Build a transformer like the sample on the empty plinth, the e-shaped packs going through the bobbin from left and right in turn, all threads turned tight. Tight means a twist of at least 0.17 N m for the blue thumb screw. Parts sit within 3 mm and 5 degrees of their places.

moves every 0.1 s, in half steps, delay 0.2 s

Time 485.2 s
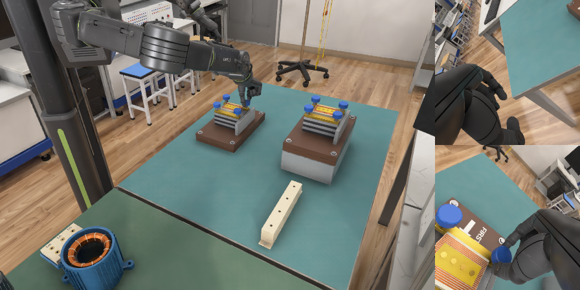C536 R520633487500600500556500583012t513522605i513556605m505538559r492534553l482534547e469560410 L488615589500600500404500528016t514480590i514441592m505464562r492466555l482467550e403555635

Rt492499500i507501500
Rt486503500i512497500
Rt485507500i513493500
Rt492509500i508492500
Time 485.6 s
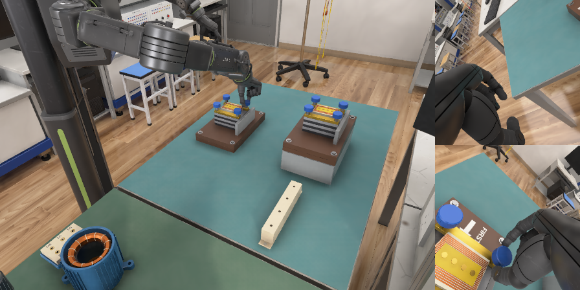C536 R520633487500600500556500583017t509519604i517559605m505538559r492534553l482534547e469560410 L488615589500600500404500528016t514480590i514441592m505464562r492466555l482467550e403555635

Rt502512500i499489499
Rt512516498i492484495
Rt514517496i490483493
Rt516511498i492487495
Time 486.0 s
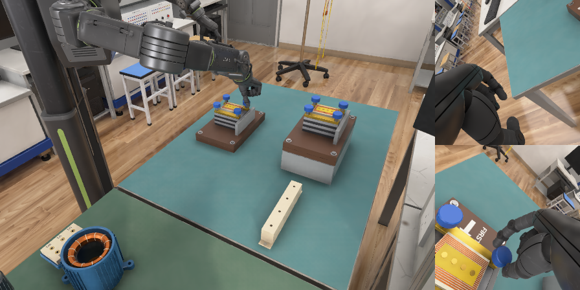C536 R520633487500600500556500583002t500529604i526549605m505538559r492534553l482534547e469560410 L488615589500600500404500528016t514480590i514441592m505464562r492466555l482467550e403555635

hold
Rt516513497i494486494
Rt514515495i493485493
Rt514516494i493485492
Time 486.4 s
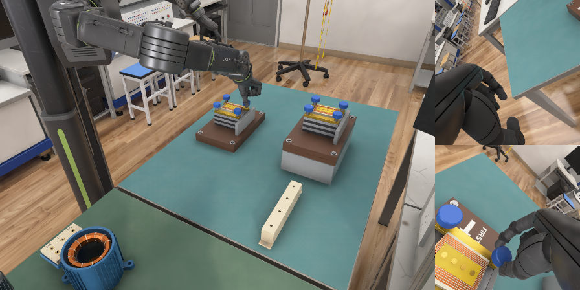C536 R520633487500600500556500583005t504526605i524550606m505538559r492534553l482534547e469560410 L488615589500600500404500528016t514480590i514441592m505464562r492466555l482467550e403555635

Rt513518493
Rt512519492
Rt510520492i498482493
hold
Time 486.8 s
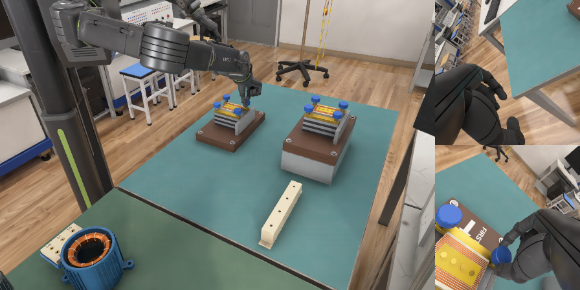C536 R520633487500600500556500583010t510523605i517554605m505538559r492534553l482534547e469560410 L488615589500600500404500528016t514480590i514441592m505464562r492466555l482467550e403555635

Rt502499500i497502500
Rt500496500i500505500
Rt499495500
Rt494497500i505502500
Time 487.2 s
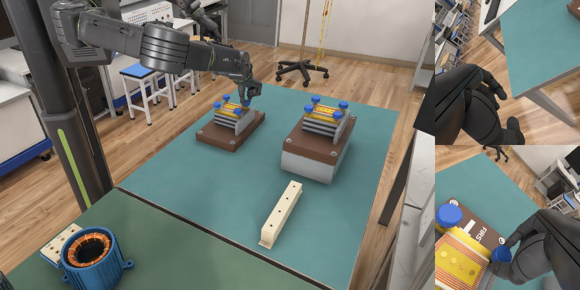C536 R520633487500600500556500583011t515523604i513555605m505538558r492534553l482534547e469560410 L488615589500600500404500528016t514480590i514441592m505464562r492466555l482467550e403555635

Rt488501500i511498500
Rt485506500i514494500
Rt489508500i510493500
Rt498510499i502491499
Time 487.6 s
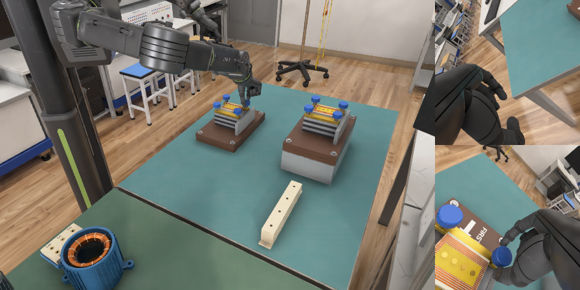C536 R520633487500600500556500583016t506519605i521558605m505538558r492534553l482534547e469560410 L488615589500600500404500528016t514480590i514441592m505464562r492466555l482467550e403555635

Rt508514498i494486496
Rt514517497i491483494
Rt516511498i492487495
Ri492487495
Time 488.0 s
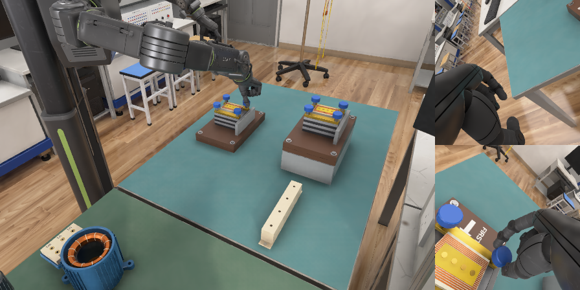C536 R520633487500600500556500583002t500528604i526549605m505538558r492534553l482534547e469560410 L488615589500600500404500528016t514480590i514441592m505464562r492466555l482467550e403555635

Rt515512497i492486494
Rt515514496i494486493
Rt514516495i494485493
Rt514518493i495484492
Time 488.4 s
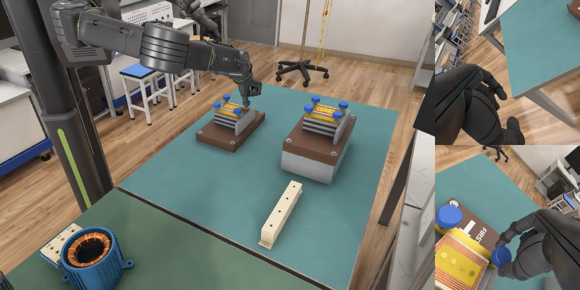C536 R520633487500600500556500583007t504525605i522551606m505538558r492534553l482534547e469560410 L488615589500600500404500528016t514480590i514441592m505464562r492466555l482467550e403555635

hold
Rt510520492i497482492
Ri498481493
Rt503500500i496501500
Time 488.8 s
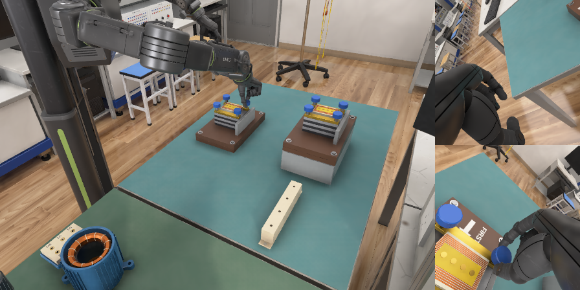C536 R520633487500600500556500583010t510523605i518554605m505538558r492534553l482534547e469560410 L488615589500600500404500528016t514480590i514441592m505464562r492466555l482467550e403555635

Rt500497499i499504500
Rt500495500i499505500
Rt497497500i503503500
Rt491500500i509500500
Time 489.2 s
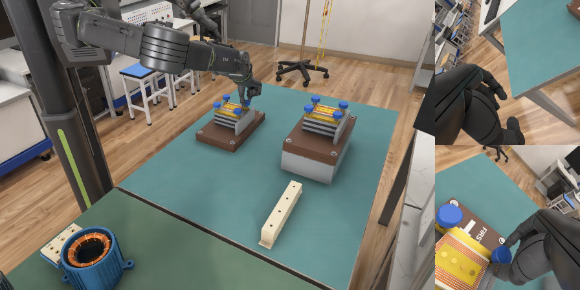C536 R520633487500600500556500583014t514521604i513557605m505538559r492534553l482534547e468560410 L488614589500600500404500528016t514480590i514441592m505464562r492466555l482467550e403555635

R499500499t486504500i513495500
Rt486507500i512493500
Rt494509500i506492500
Rt504513499i497488497
